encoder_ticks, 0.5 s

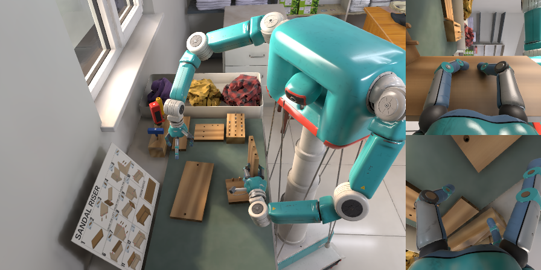R joints 59 52 -89 78 -99 57 -107, 470 -330 94, 0 0 -100, 86 -51 0, 86, tips 0 -50 123, 96 0 109, 0 50 123, -96 0 109. L joints 21 15 -43 65 -61 79 -64, 286 -7 153, -43 -90 -1, 63 -31 71, 19, tips 0 19 122, 20 0 122, 0 -14 122, -13 0 122. Torso joints 632. Base. Camera 755 663 1090, -27 -68 -68, -90 43 -7
2722,2634,1031,2937,923,2696,826,86,0,-50,123,96,0,109,0,50,123,-96,0,109,2284,2217,1556,2792,1360,2943,1320,19,0,19,122,20,0,122,0,-14,122,-13,0,122,632,0,0,2048

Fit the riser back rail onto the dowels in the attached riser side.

2717,2638,1030,2929,927,2691,784,86,0,-50,123,96,0,109,0,50,123,-96,0,109,2284,2217,1554,2790,1355,2938,1321,4,2,-7,105,-22,-2,80,6,25,86,23,-3,88,632,0,0,2048
